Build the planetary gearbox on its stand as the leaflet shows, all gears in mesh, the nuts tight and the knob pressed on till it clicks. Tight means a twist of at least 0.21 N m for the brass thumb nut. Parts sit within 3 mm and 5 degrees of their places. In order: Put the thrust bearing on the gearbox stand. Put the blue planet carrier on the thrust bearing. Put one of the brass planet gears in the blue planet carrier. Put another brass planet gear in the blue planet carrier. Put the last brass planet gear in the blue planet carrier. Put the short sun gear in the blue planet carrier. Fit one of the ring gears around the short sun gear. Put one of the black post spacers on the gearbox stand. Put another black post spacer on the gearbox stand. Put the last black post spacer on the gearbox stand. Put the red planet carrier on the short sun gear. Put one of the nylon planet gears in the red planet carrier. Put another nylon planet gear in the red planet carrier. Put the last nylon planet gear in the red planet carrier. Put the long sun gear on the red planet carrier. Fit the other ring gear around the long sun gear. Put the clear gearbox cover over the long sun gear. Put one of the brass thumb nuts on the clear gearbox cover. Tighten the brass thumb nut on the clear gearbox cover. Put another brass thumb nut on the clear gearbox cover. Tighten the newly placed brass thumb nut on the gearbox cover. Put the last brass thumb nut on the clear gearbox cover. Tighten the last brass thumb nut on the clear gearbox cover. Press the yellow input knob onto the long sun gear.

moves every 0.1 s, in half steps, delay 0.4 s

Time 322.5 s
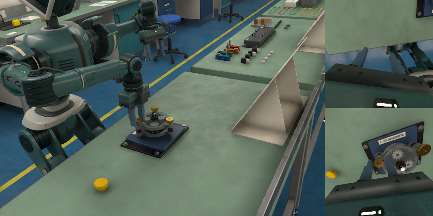C527 R470646503500600499550500587034e413587454 L488622606513598484422500438061e465601681

R500500500500508500500
R500500500500548500500
R500500500500590500500
R500500500502606500500
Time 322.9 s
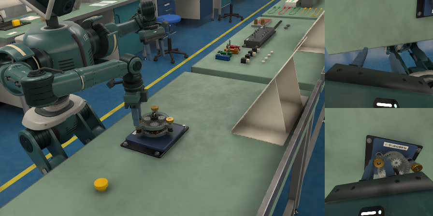C527 R470646503500600500513500599027e413587453 L488622606513598484422500437061e465601681

R500500500502610498500
R500500500502610498500e500490502
R500500500502610498500
R500500500502610498500
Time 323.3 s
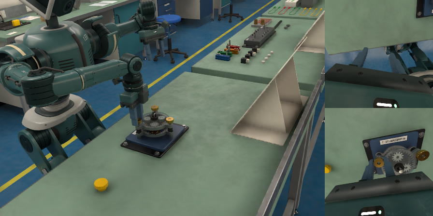C527 R470646503500600499556501583026e413587454 L488622606513598484422500437061e465601681

R500500500502610498500
R500500500500610498500e496488499
R500500500500610498500
R500500500500610498500
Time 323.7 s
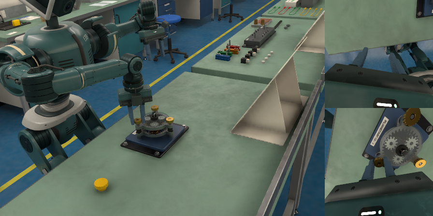C527 R470646503499600499599501513026e413585454 L488622606513598484422500437061e465601681

R500500500500610498500
R500500500500610498500e498486502
R500500500500610498500
R500500500500610498500
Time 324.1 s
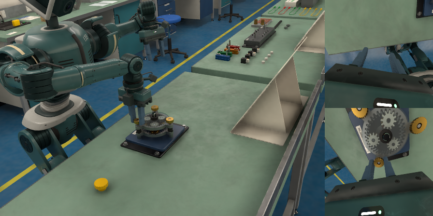C527 R470646503500600500576500435026e413583454 L488622606513598484422500437061e466601681

R500500500502610498500
R500500500502610498500
R500500500502610500500e499484504
R500500500502610500500
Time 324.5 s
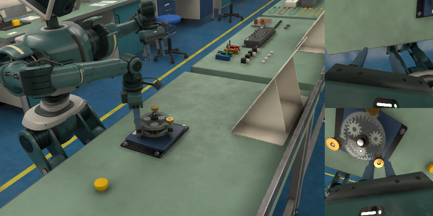C527 R470646503500600500501500400026e413581455 L488622606513598484422500438061e466601681

R500500500502612498500
R500500500502612498500
R500500500502602498500
R500500500500562498500
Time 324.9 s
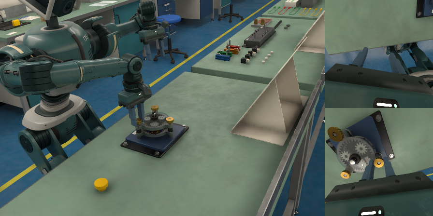C527 R470646503500600499426499432026e413578455 L488622606513598484422500437061e466601681

R500500500500522498500
hold
hold
R500500500500500498515
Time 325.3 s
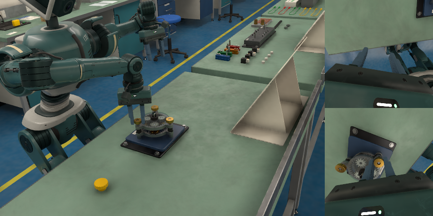C527 R470646503500600500400500503026e413576456 L488622606513598484422500437061e466601681

R500500500500500498508
hold
hold
R500500500500474500500
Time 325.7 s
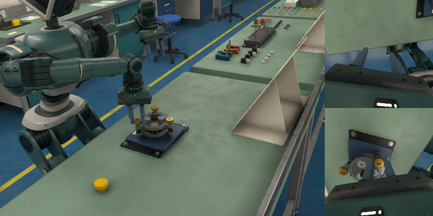C527 R470646503500600500400500507027e413576456 L488622606513598484422500438061e466601681

R500500500498430502500
R500500500498400502500e504506501
R500500500500390500500
R500500500500390500500
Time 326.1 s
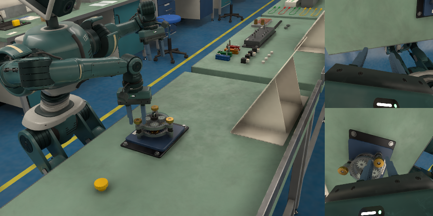C527 R470646503500600500400501505034e413576456 L488622606513598484422500437061e466601681

R500502500498392500500
R500500500498390500500
R500500500498390502500
R500500500498390502500e502506500
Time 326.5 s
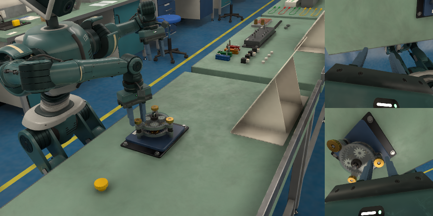C527 R470646503500600500424500435034e413578455 L488622606513598484422500437061e465601681

R500500502500390500500
R500500500500390500500
R500502500498390502500
R500500500498390502500
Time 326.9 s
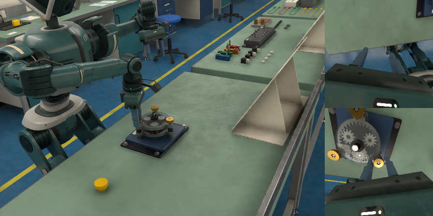C527 R470646503500600499498499400034e413581455 L488622606513598484422500437061e465601681

R500500500500390500500e498504498
R500500500500390500500
R500500500498390500500
R500500500498392502500
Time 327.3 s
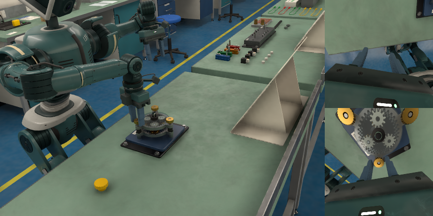C527 R470646503500600499573500432034e413583454 L488622606513598484422500437061e466601681

R500500500498390502500
R500500500500390500500
R500500500500390500500e500502500
R500500500498390502500
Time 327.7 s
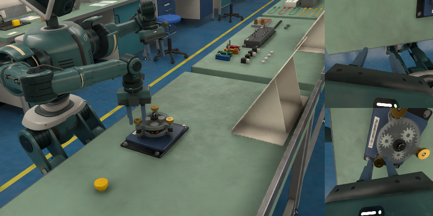C527 R470646503501600499600500510034e413585454 L488622606513598484422500438061e465601681

R500500500498390502500
R500500500500416500481
R500500498500460500500
R500500500
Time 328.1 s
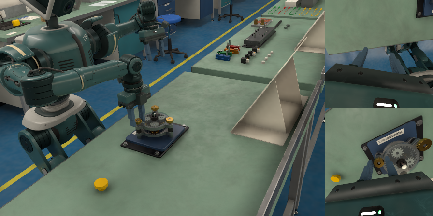C527 R470646503500600500559500581034e413586454 L488622606513598484422500437061e465601681

hold
R500500500500526500500
R500500500500570500500
R500500500500600500500e502492502
